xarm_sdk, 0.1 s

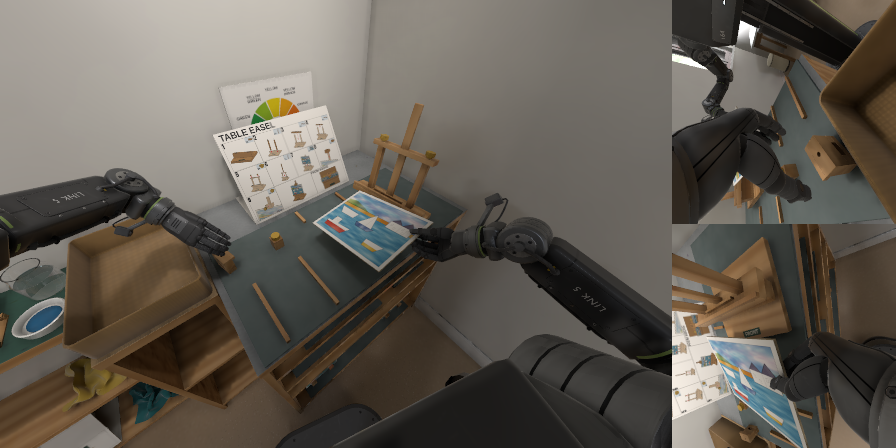R 400 -327 157, 67 74 -8, 21 -29 -93, 0, tips 16 34 104, 17 45 105, 4 42 105, -10 37 101, -23 40 92. L 580 135 114, 25 -40 -88, 85 52 0, 70, tips 13 2 104, 17 -81 106, 3 -81 105, -11 -81 102, -24 -81 89. Base. Head -20 45. Camera 129 -30 549, 66 -25 -71, -35 -94 0
right.set_servo_cartesian([399.7, -326.9, 157.0, -94.9, -20.2, -40.4])
right.set_gripper_position(0)
right.move_thumb(15.5, 33.8, 103.8)
right.move_index(17.2, 45.2, 105.3)
right.move_middle(4.1, 42.0, 104.6)
right.move_ring(-9.7, 37.3, 101.4)
right.move_little(-23.3, 40.5, 91.7)
left.set_servo_cartesian([579.7, 134.6, 114.1, 179.9, 28.2, 121.6])
left.set_gripper_position(743)
left.move_thumb(12.8, 2.3, 104.4)
left.move_index(17.5, -80.7, 105.6)
left.move_middle(3.1, -80.9, 105.2)
left.move_ring(-10.6, -81.3, 102.1)
left.move_little(-23.7, -81.4, 89.2)
base.move(0.0, 0.0, 0.0)
head.move(-20.5, 45.0)

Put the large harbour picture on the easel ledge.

right.set_servo_cartesian([420.5, -345.7, 188.3, -100.1, -32.5, -39.9])
right.move_thumb(17.2, 70.7, 78.8)
right.move_index(15.9, 21.8, 92.2)
right.move_middle(4.3, 33.3, 99.3)
right.move_ring(-9.8, 34.2, 99.5)
right.move_little(-23.3, 41.2, 91.7)
left.set_servo_cartesian([579.5, 134.6, 114.1, 179.9, 28.2, 121.6])
left.set_gripper_position(739)
left.move_thumb(12.6, 2.2, 105.1)
left.move_index(17.3, -80.3, 104.9)
left.move_middle(3.1, -80.8, 105.2)
left.move_ring(-10.6, -81.7, 102.2)
left.move_little(-23.7, -81.6, 89.6)
base.move(0.0, -0.2, 0.0)
